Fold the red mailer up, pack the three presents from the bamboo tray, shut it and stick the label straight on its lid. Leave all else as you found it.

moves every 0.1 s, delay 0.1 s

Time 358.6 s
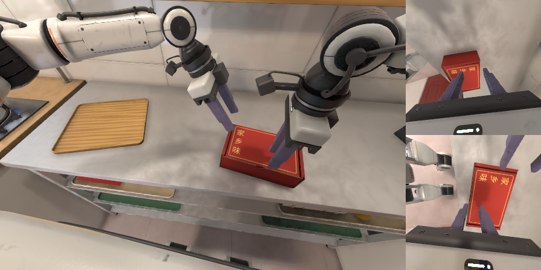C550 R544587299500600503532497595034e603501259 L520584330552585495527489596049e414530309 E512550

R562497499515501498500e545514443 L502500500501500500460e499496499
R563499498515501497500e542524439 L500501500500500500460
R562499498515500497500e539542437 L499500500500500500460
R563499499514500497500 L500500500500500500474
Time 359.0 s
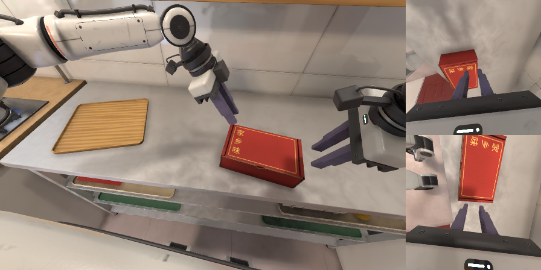C550 R571585298503596526533474591034e622508234 L520583331553585496525488596015e414528309 E512550

R565500500511499496500
R565500501508498494500
R565500502506497493500
R565501502505497493500
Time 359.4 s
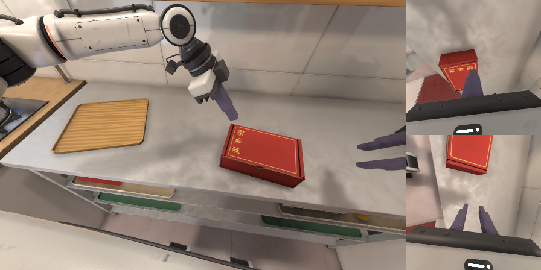C550 R599585298507591542529458586034e632530208 L520583331553585496526488596000e414528309 E512550

R565501502505497493500
R565500502505497493500
R565500503505497493500
R565501502505497494500
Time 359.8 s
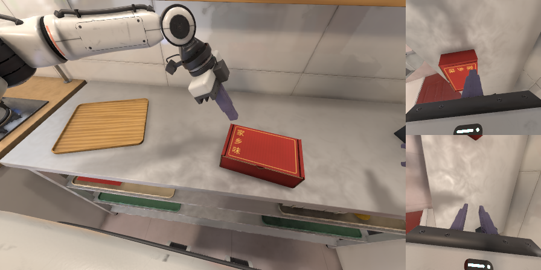C550 R628585298513586549520449584034e630543194 L520583331553585496526488596000e414529309 E512550

R565500502505497494500
R565500502505497493500e498506496
R565500502505497493500e499505499
R565499503506496494500
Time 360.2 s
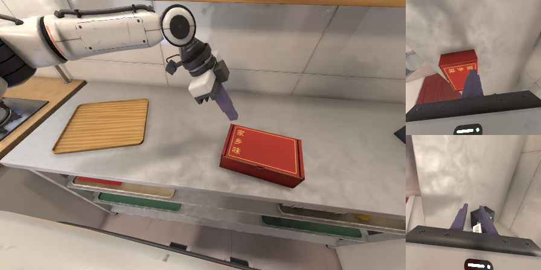C550 R656586299517581556510442581034e629548190 L520583331553585496526488596000e414529309 E512550

R564500503506496494500
R562499503505497493500
R553499502504498494500
R540499502503499496500
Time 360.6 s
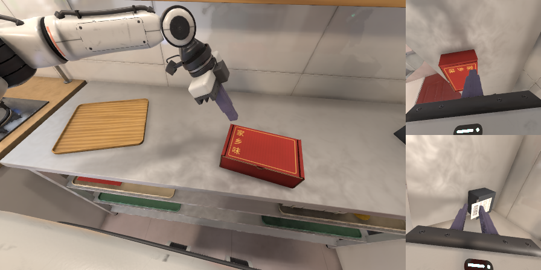C550 R683586300520575563501435576034e630545193 L520583331553585496526488596000e414529309 E512550

R524499501502499497500
R511499501
R504499501
hold
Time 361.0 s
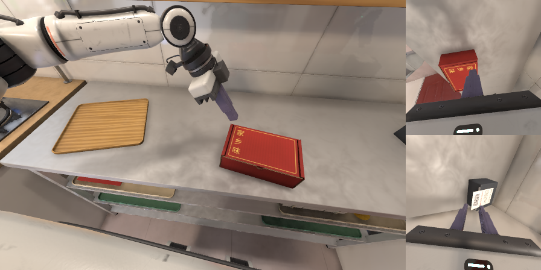C550 R692586300521572566497433575034e631541197 L520583331553585496526488596000e414529309 E512550

hold
R502512507500499500500
R504522513500498500500
R503521516500498499500
R501513517e503495517
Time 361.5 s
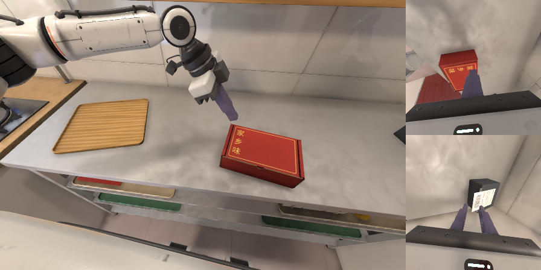C550 R693591303520573566496433575034e631538201 L520583331553585496526488596000e414529309 E512550

R500506517501499500500e502496518
R499501517e502497516
R499492512500500500500
R499487505
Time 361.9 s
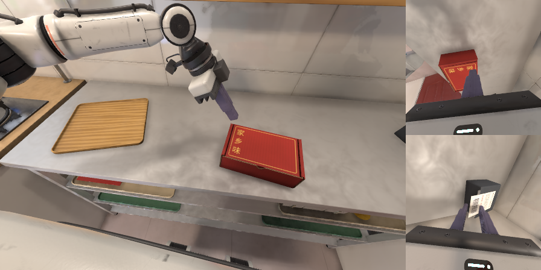C550 R693594311519572567495433574034e632536209 L520583331553585497526488596000e414528309 E512550

R500488503
hold
hold
R500500499500500500466
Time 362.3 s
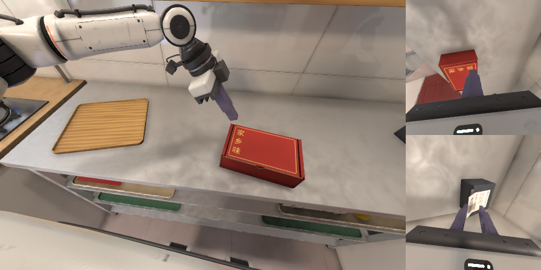C550 R693590312519572566495433574034e632535210 L520583331553585496526488596000e414528309 E512550

hold
hold
hold
hold
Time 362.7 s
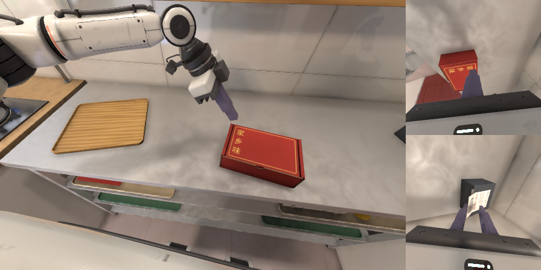C550 R693590312519572566495433574034e632535210 L520583331553585496526488596000e414528309 E512550

hold
hold
hold
hold
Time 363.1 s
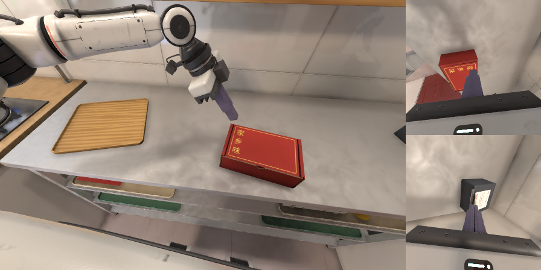C550 R693590312519572566495433574000e632535210 L520583331553585496526488596000e414529309 E512550

hold
R500495501
R500489502
R500483505
R500481507
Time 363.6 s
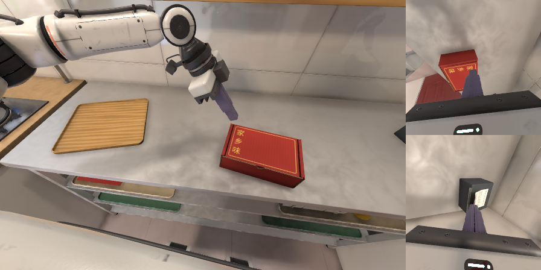C550 R693587313519572566495433574000e632535210 L520583331553585496526488596000e414528309 E512550

R499479509
R499478509
R500477505
R500478502
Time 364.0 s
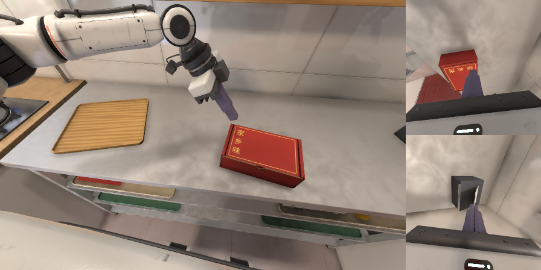C550 R693577316519572566495433574000e632532213 L520583331553585496526488596000e414528309 E512550

R500486500
R500494500
hold
hold
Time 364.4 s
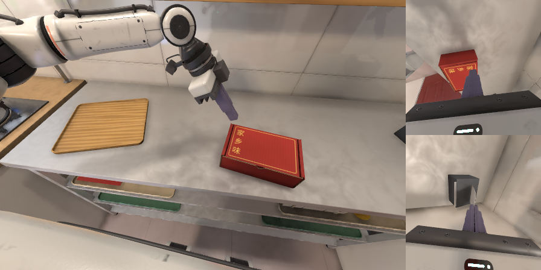C550 R693571316519572566495433574000e632530214 L520583331553585496526488596000e414528309 E512550

hold
R483500500500502500500
R464500499500503500500
R452499498500504500500
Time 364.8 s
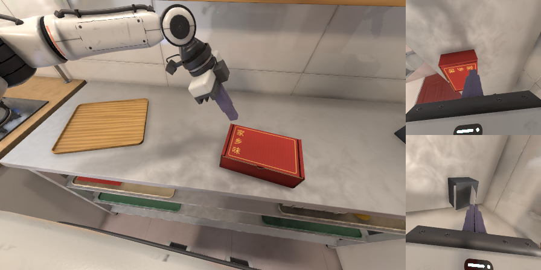C550 R688572316521572566496433574000e632531212 L520583331553585496526488596000e414528309 E512550

R445500498500504500500
R442500499500504500500
R441501499500504501500
R441501498500504501500
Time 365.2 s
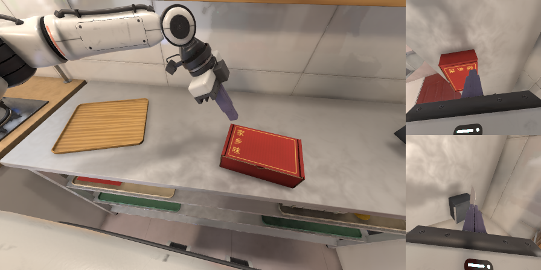C550 R663571316526572565501433574000e631537200 L520583331553585496526488596000e414529309 E512550

R442501498499504501500
R441502498499504501500
R441501499500504501500
R442501498499504501500
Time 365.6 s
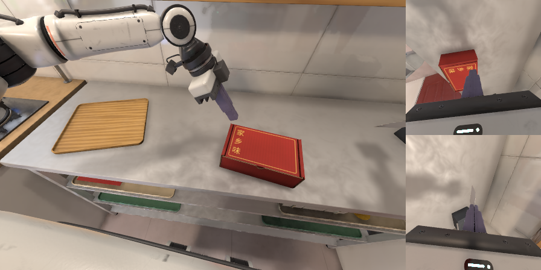C550 R637571315530572563506433574000e631538200 L520583331553585496526488596000e414529309 E512550

R441501498499504501500e501479524 Le501500500
R441502499500504501500e499472530
R443500498500505501500
R442501498499505501500
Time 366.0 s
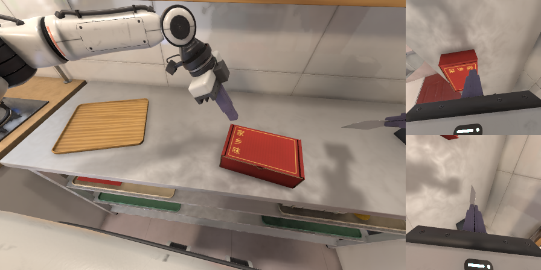C550 R611572314534572561511433573000e632530210 L520583331553585496526488596000e414529309 E512550

R442501499499504501500
R442501498500504501500e477464554
R442501498500504500500e469464557
R442500498500504500500e460468558
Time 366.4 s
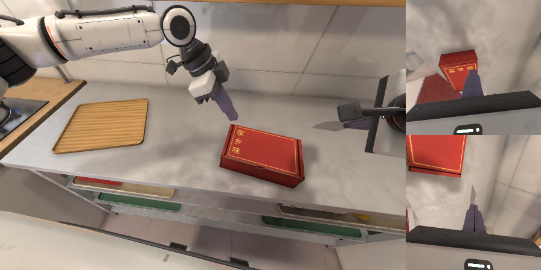C550 R585572313538572558516433572000e625514233 L520583331552585496526488596000e414529309 E512550

R441501498499504501500e453473556
R441500498499505501500e447479552
R444500498500505501500e445485545
R453500499500503500500e453490532
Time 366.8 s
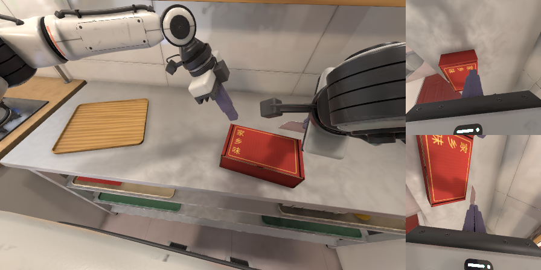C550 R559572312542572555522433571000e604501258 L520583331552585496526488596000e414528309 E512550

R465501499500502500500e464495522 L500500500
R480501499e480498511
R491500500
hold
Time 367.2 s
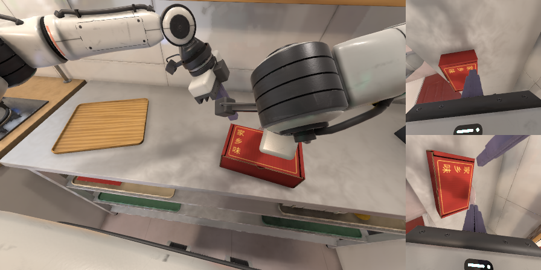C550 R546572312544572553524433570000e587498269 L520583331553585496526488596000e414528309 E512550

hold
hold
R501504501
R501509502
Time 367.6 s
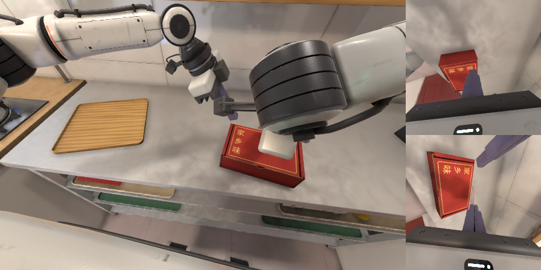C550 R546572312544572554524433570000e586498269 L520583331553585496526488596000e414529309 E512550

R500509501
R499507499
R497512490500499500500
R494519482 L503501499
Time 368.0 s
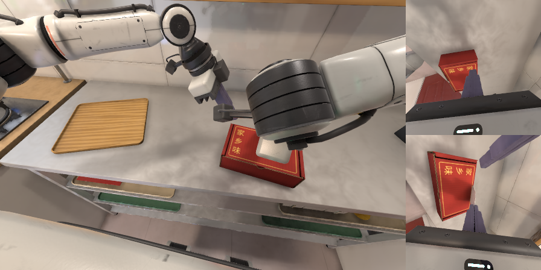C550 R545576312544572554524433570000e586500270 L520583331553585496526488596000e414529309 E512550

R494525481 L519505494497502499500
R495529485 L538509489493504499500
R497526490 L552512486490505499500e550511510
R499519495 L557513483490506498500e556514507
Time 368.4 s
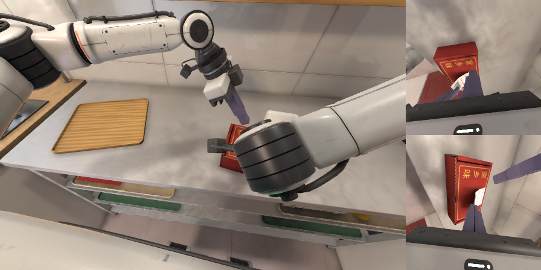C550 R543587304544572554523433570000e581504275 L532586327553584488530495595000e422531311 E512550

R500510498 L547516485492505498500e548517503
R500503499 L534518490494503499500e534516499
L517515495497501499500e518511499
L505510499
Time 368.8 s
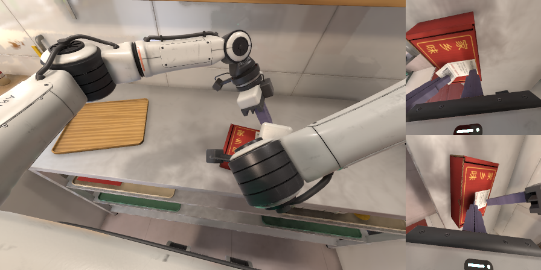C550 R543591303544572554523433570000e579508278 L550593321553581474536506593000e443538313 E512550

L500507501
L500509501
hold
hold
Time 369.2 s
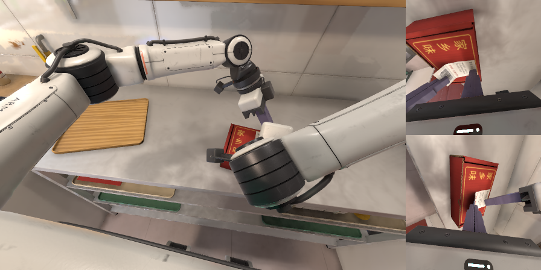C550 R543591304544572554523433570000e579508278 L551594322554580474536506593000e444539313 E512550

R500501500499500500512
hold
hold
hold
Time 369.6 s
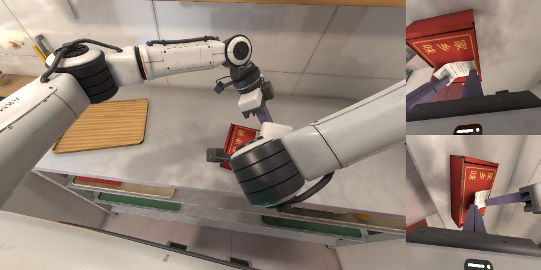C550 R543591304544572554524433570000e579508278 L551594322554580474536506593000e444539313 E512550

hold
hold
R499496497498500501500
R497488490496500502500
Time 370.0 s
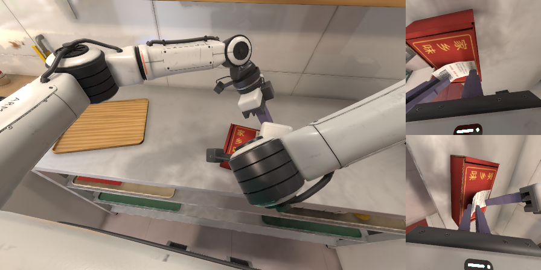C550 R543591303544572553524433571012e579508278 L551594322554580474536506593000e444539313 E512550

R500483486492498506500
R506483487487495514500
R517487488485493519540e575502450
R527489489487493519540e576511437
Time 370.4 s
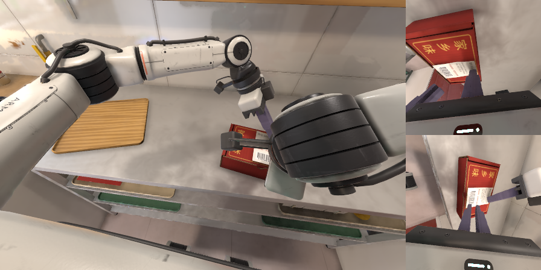C550 R544584297529585544528449581012e592505270 L551594322554580474536506593000e444540313 E512550

R533489489489494517540 L499508501
R543490490491496514540 L499500500
R554492491493498511540 L498493497
R558492490494499509527 L495491485
